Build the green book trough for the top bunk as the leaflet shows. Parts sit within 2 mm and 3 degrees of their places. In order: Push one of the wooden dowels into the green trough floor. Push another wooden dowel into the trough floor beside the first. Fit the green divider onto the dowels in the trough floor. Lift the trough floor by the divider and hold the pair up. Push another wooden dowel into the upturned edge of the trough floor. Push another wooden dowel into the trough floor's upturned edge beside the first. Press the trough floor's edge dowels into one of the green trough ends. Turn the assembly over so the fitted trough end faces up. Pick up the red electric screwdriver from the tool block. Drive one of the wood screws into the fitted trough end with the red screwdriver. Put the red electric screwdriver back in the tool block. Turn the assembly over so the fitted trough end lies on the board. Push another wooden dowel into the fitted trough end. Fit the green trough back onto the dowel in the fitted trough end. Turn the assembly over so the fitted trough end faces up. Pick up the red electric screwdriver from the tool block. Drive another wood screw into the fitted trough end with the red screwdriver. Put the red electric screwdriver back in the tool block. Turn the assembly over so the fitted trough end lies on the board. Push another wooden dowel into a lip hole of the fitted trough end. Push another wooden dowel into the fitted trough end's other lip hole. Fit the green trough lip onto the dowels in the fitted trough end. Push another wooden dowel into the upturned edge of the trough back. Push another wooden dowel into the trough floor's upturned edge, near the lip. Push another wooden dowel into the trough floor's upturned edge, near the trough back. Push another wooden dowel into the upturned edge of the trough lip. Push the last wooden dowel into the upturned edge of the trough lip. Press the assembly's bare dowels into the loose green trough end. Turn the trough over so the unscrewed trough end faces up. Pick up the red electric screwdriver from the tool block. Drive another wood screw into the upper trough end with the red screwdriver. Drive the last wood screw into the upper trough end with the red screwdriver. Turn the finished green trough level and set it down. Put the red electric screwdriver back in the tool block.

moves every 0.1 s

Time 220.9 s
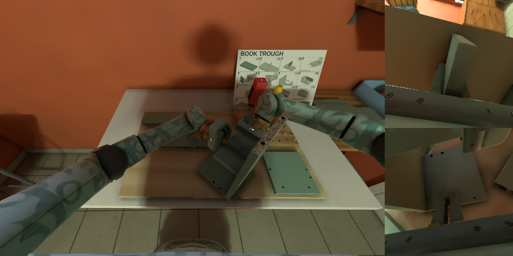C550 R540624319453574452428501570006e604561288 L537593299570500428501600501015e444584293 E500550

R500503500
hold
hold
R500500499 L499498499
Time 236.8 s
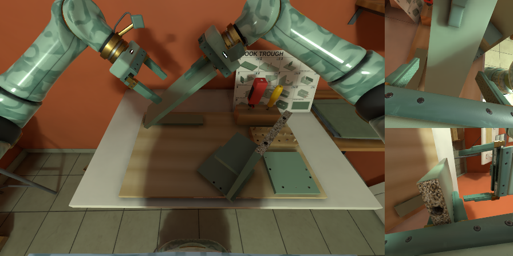C550 R496558345429570498430429492015e589541302 L476564342565576500500500400110e396554295 E500550

R509496499506489488500
R510498499505489488500
R511500499505489488500
R513501500505489488500 L504502497496499499460
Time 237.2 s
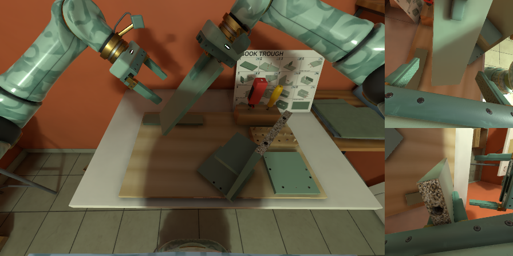C550 R501558345445583493421445474015e585532303 L476564342565576499500499400109e397554295 E500550

R515502500505489488500 L511507493489497497460
R518502500506489488500 L517511490484495495460
R521503500506489488500 L519513489482494494465
R525504500505489488500 L519514488481495494500
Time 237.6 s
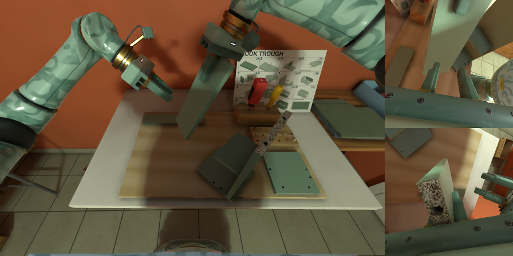C550 R508559345460591492418461459015e583524303 L482568338570571489506479402034e400560295 E500550

R529506500505489488500 L520514487482495494500
R535507498505489488500 L522515487482494495500
R540507495505489487500 L524516486482495495500
R544508490505489487500 L524517485482495495500
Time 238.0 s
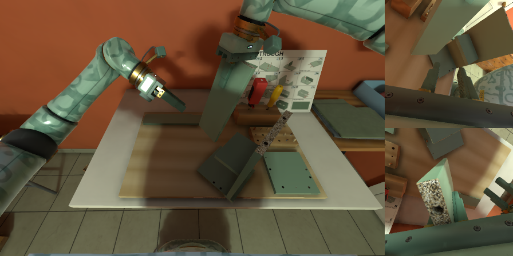C550 R522563344480598494420480443015e587518300 L491575333576560476510453412034e406569295 E500550

R545509482505489487500 L524517485482494494500
R536509472504490489500 L524517485482494494500
R520510463503491490500 L524516485482494494500
R505510466502494493500 L522515486482494494500
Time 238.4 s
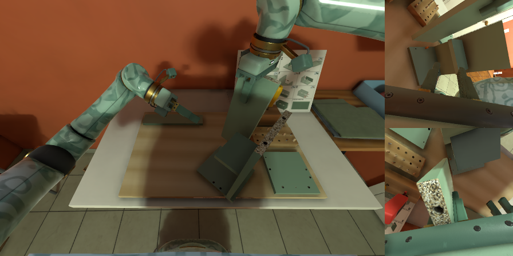C550 R537568332499600500429499429015e598516294 L503583326584544469512428432034e412580291 E500550

R495507478501497497500 L520515487482495494500
R493504489 L519513489482495495500
L518511490482494495500
R499500498 L516509491482494494500e516523483
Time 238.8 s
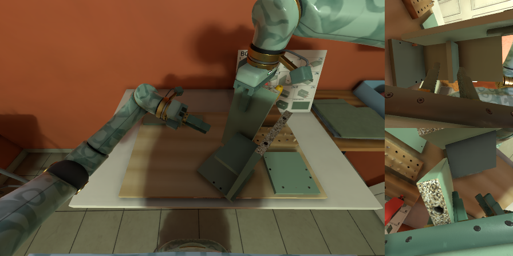C550 R535570328500600500430500429015e599516293 L511589321590528466511411455034e418589285 E500550

L515507492482494494500
L513505494482494494500
L511504495483494494500
R500498499 L510503495483494494500
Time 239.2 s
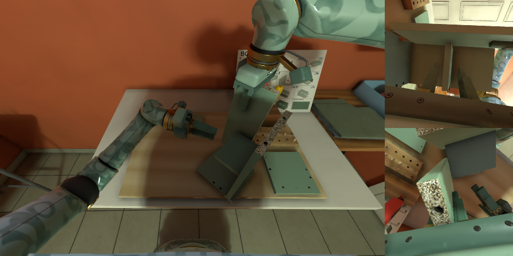C550 R535570328500600500430500429015e599516293 L516591319594511469505402481034e425597278 E500550

L510501496482494494500
L511501496485495495500
L514501496490497497500
L513501496495499498500
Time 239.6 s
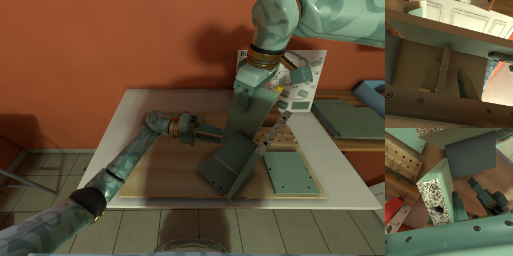C550 R535570328500600500430500429015e599516293 L522591317596500474500400500034e430602272 E500550

hold
hold
hold
hold
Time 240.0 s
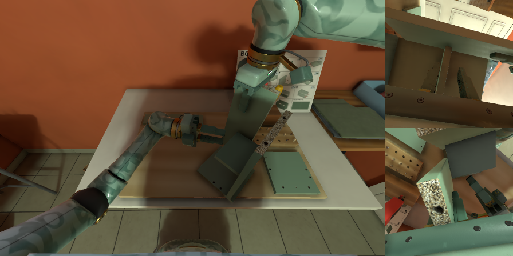C550 R535570328500600500430500429015e599516293 L523592317596499474499400500034e431603272 E500550

R499501499
R497504499500499499500
R496505498500498499500
R497505498499498500500
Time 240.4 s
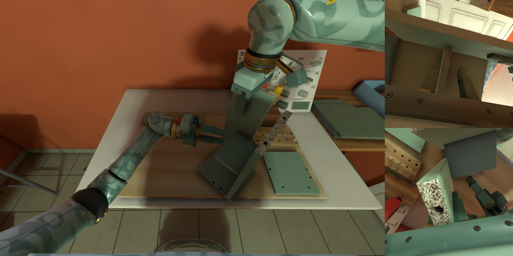C550 R534572327501600500431500428015e598517294 L523592317596499474499400500034e431603272 E500550

R498504499
R499504499
R500504499
R500504499
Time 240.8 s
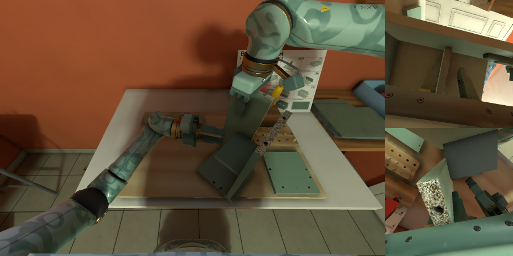C550 R534574327500600499432500427015e598518295 L523592317596499474499400500034e431603272 E500550

R500502499
R500501499
R500501499500500500500
hold
R500502499
R500506500
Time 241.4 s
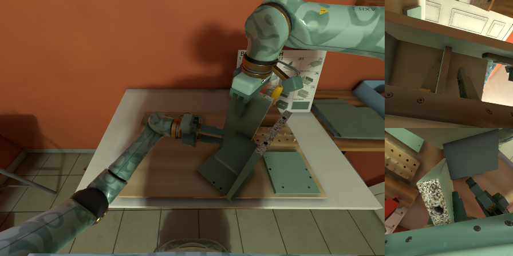C550 R534575327500600500432500427015e598519295 L523592317596499474499400500034e431603272 E500550

R500511500
R500514500
R501516499
R501519500
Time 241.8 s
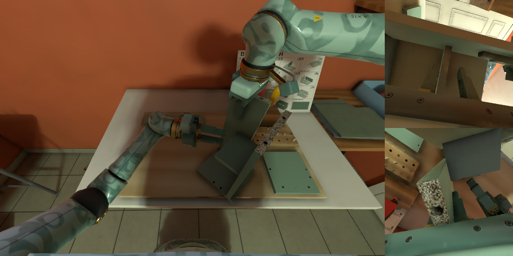C550 R534577328501600500432500427015e598520296 L523592317596499474499400500034e431603272 E500550

R501522500
R501520500
hold
R500501501500500500500
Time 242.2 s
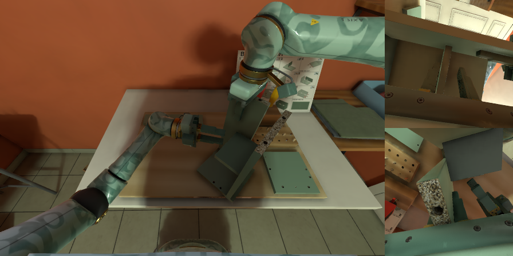C550 R534579328501600499432500427015e598521296 L523592317596499474499400500034e431603272 E500550

hold
hold
R500501500
hold
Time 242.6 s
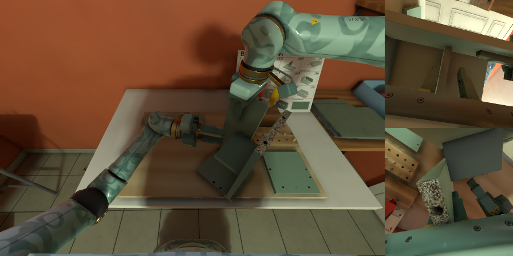C550 R533578328500600499432500427015e598521296 L523591317596499474499400500034e431603272 E500550

hold
hold
R500501500500500499517
hold
hold
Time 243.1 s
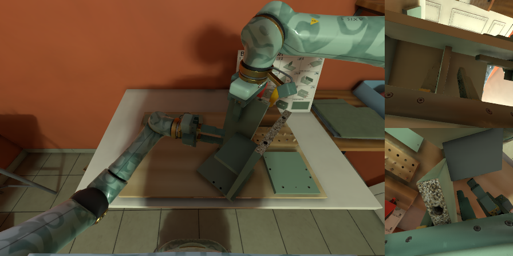C550 R533578328501600499432500427032e597521296 L523592317596499474499400500034e431603272 E500550

R501501500500500500500
R500492500 L504501495500503500500
R500472499 L513504483500509501500
R500453499 L521505473501515501500
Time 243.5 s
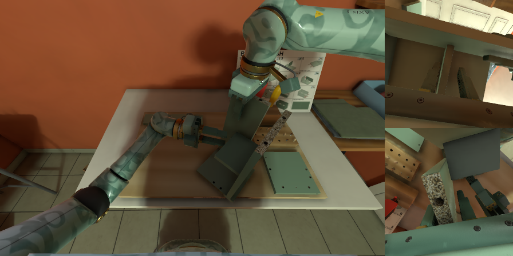C550 R534573328501600499432500427032e597518295 L525592314595500468500400500034e432602273 E500550

R500446499 L524503472501519500500
R503451503500498500528 L523500477500520500500
R511465515500493500500 L521500481500519500500
R519480527500489500500 L517500484500518500500
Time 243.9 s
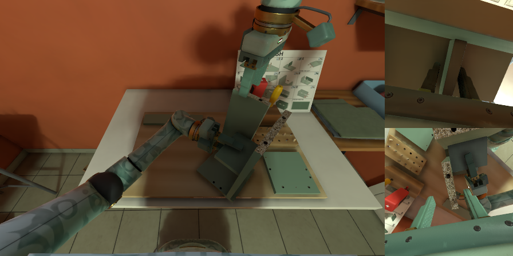C550 R536554331501600499435500424060e596507292 L535593304582500443500400500034e442596281 E500550

R524494535499486500500 L513500488500514500500
R525506539500484500500 L508500492501509501466
R523513540500484501500
R522517539501484500500 L500499499
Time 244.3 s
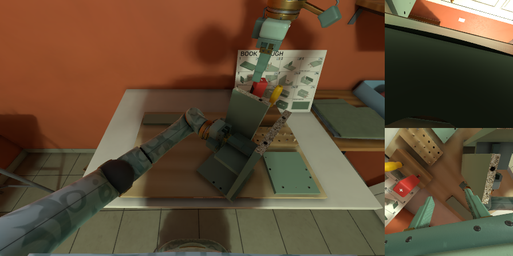C550 R546555347500600498453498412060e593507293 L538593300573500431500400500034e448591286 E500550

R522519539501484500500
R522520539501483500500
R522521538501483500500
R522523538502483500500 L500498500
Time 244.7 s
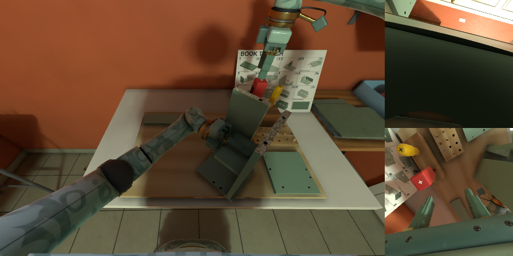C550 R556563363500600498476498403060e587512298 L538593301573501432501400499015e448591286 E500550

R522525537502483499500 L498495501
R520525532501485499500 L498489501501500497500
R513520522501490499500 L499482500506500492500
R506513511501494499500 L501480498512500489500
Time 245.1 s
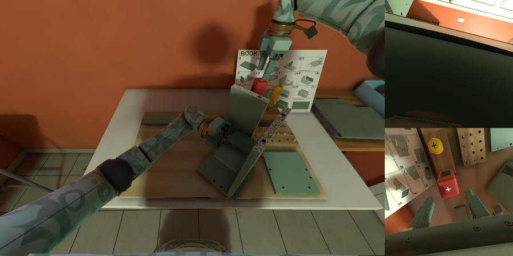C550 R564573375500600499497499400060e575520304 L538590301573500432496400496015e447590286 E500550

R503506503 L502481497514499487500
R501502500 L502486498514499487500
L502490499514499487500
L502492499514499487500
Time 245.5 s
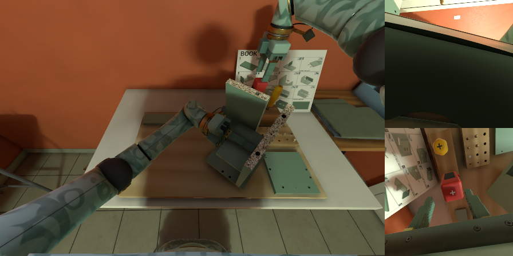C550 R564574377501600499499499400060e574522305 L539585301574500432480405478015e447590287 E500550

L501494498514499487500
L501495498514500487500
L501495498514500487500
L501496498514499487500
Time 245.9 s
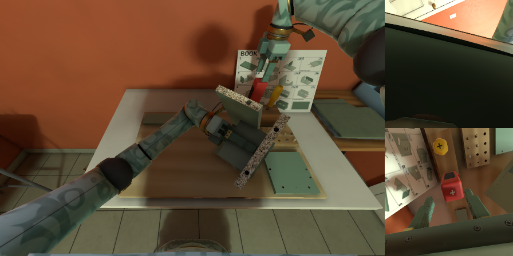C550 R564574377501600499499499400060e574522305 L539584300574500433460419457015e447590287 E500550

L500497498514499487500
L500497499515499487500
L500498499515499488500
L500498499515499488500
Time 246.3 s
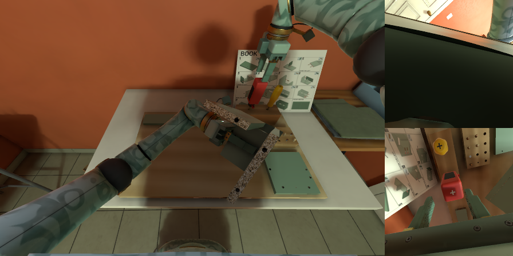C550 R564574377501600499499499400060e574522305 L540583300575500434447439441015e447590286 E500550

L500498498514499487500e502502497
L500498498514499487500
L501498498515500487500
L501499499515500487500
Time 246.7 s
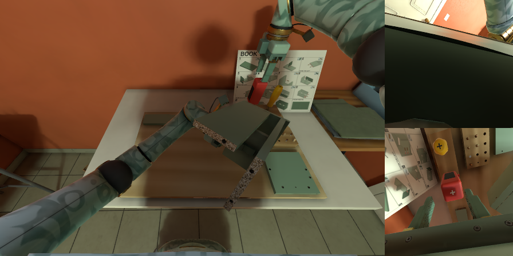C550 R564575377501600499499499400060e574522305 L540584300575500434439464430015e447591286 E500550

L500499499515499487500
L500498499515499487500
L499498498515499487500
L500498498515499487500
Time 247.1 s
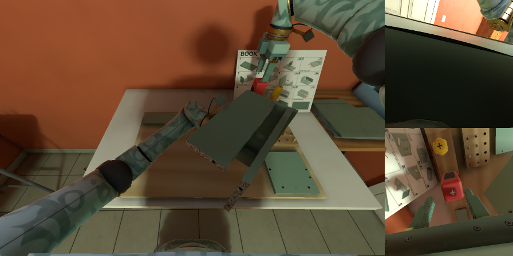C550 R564575377501600499499499400060e574522305 L540584300576499435435492425015e447591286 E500550

L500499499515499488500
L500498499515500488500
L500498499515500487500
L500498498514499487500
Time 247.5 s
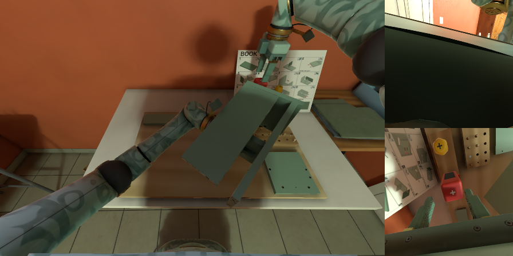C550 R564575377501600499499499400060e574522305 L540584300576500435436521426015e447591286 E500550

L500499498514499488500
L500499499515499488500
L500498499515500488500
L500498499515500488500
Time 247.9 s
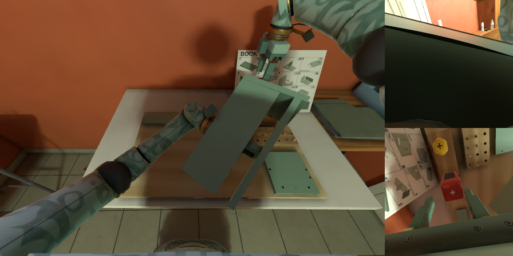C550 R564575377501600499499499400060e574522305 L540585300576500435442544431015e446592285 E500550

L500498499515499488500
L500498499514499487500
L499498499514500487500
L500499498514500488500e502502498
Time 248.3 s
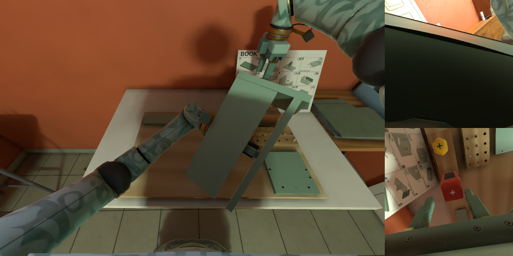C550 R564575377501600499499499400060e574522305 L540585300576499436455571446015e446592285 E500550

L500499498515499489500
L500499498515499488500
L500499499514500488500
L500500499514500488500
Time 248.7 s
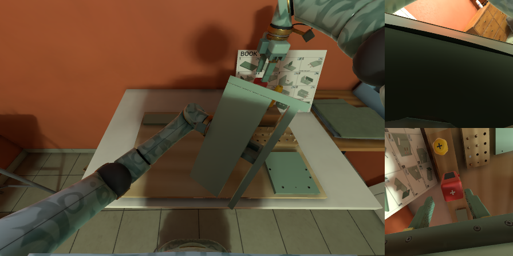C550 R564575377501600499499499400060e574522305 L540585299577499436470588463015e446592285 E500550

L501501499514500489500
L501504498514500489500
L501507497514500488500
L500512496514500488500
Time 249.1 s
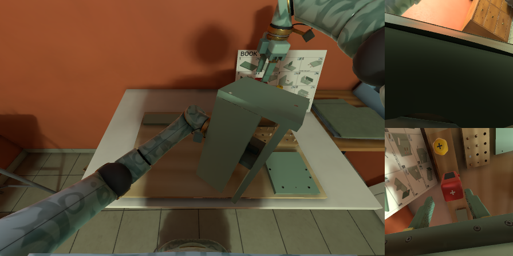C550 R564575377501600499499499400060e574522305 L541588299576499436487598484015e447593284 E500550

L500520496513500489500
L501522496511500492500
L501517498
L501509499501500500500
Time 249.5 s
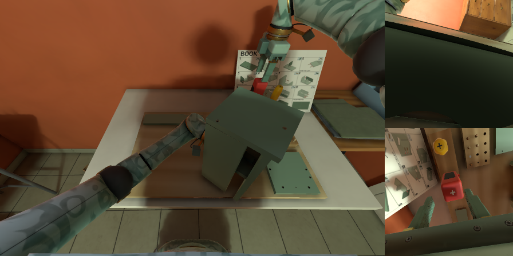C550 R564575377501600499499499400060e574522305 L541597298576500435500600500015e447594283 E500550

L500503499
hold
hold
hold
hold
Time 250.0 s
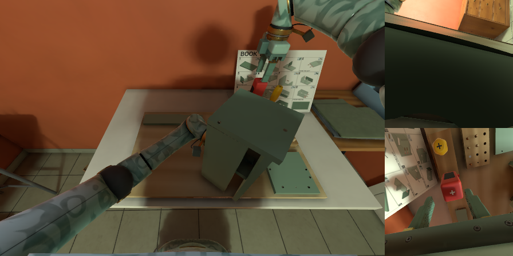C550 R564575377501600499499499400060e574522305 L541597298576501435499600500015e447594283 E500550

R500512498503500501500
R501526497505501502500
R501538497
R500543499
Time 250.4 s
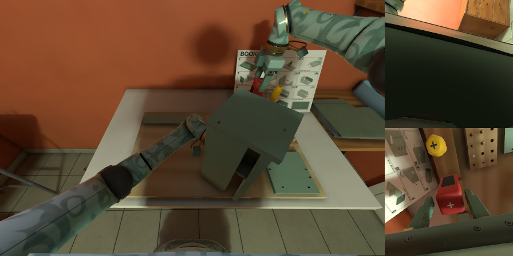C550 R564587376499600504498504400060e582526304 L541597298576501435499600500015e447594283 E500550

R499537500500500501500
R500525500
R500512500
hold
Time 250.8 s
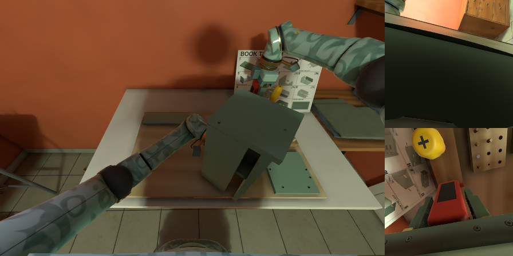C550 R565597376498600504498504400060e583532304 L541597298576501435499600500015e447594283 E500550

hold
R500499499500500500460
R500499499500500500460
R500499499500500500460
R500499501501500500490
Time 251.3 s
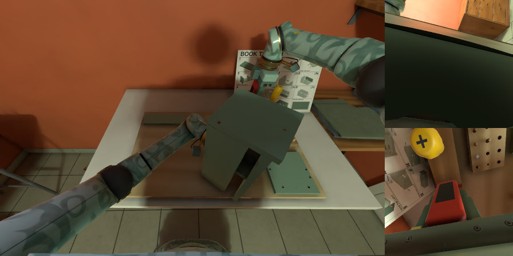C550 R565597376498600503498503400042e583532304 L541597298576501435499600500015e447594283 E500550

R500495501501500500490
R500477501501500500490
R500456500
R499445499
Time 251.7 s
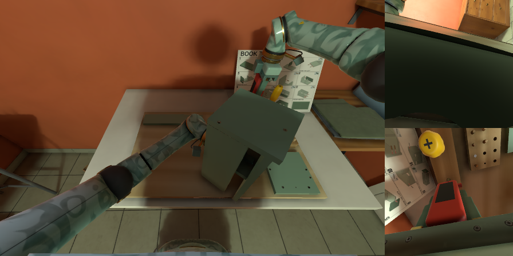C550 R565588376498600503498503400042e582528304 L541597298576501435499600500015e447594283 E500550

R501448497
R506463487500500499500
R512482475498500498500
R516500466
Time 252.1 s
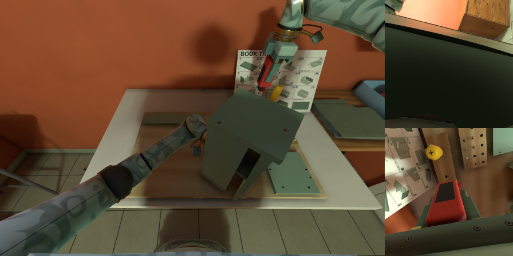C550 R567573371500600503498503400042e588518300 L541597298576501435499600500015e447594283 E500550

R517511462498500500500
R516518463498500500500
R513522468
R507520481
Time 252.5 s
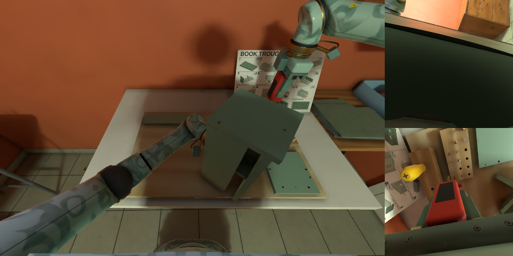C550 R573580356500600501498501400042e605520290 L541597298576501435499600500015e447594283 E500550

R503515493499500500500
R500507499
hold
hold
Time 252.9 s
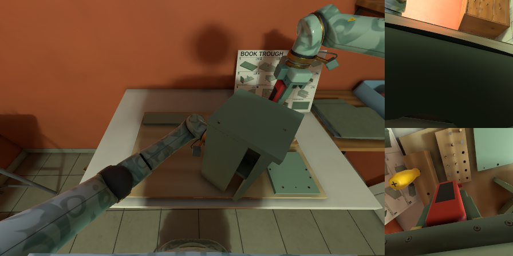C550 R574584354500600501498501400042e607522290 L541597298576501435499600500015e447594283 E500550

R499504497
R499509495
R499509496
R500505499
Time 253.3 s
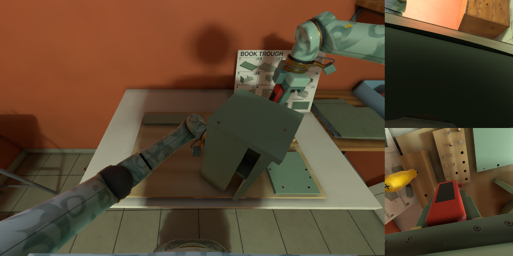C550 R574587353500600501498501400042e608523289 L541597298576501435499600500015e447594283 E500550

R500504499
R500504499
R500504499
hold
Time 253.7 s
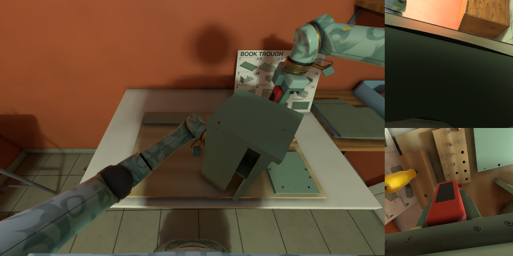C550 R574588353500600501498501400042e608524290 L541597298576501435499600500015e447594284 E500550

hold
hold
hold
R500501500
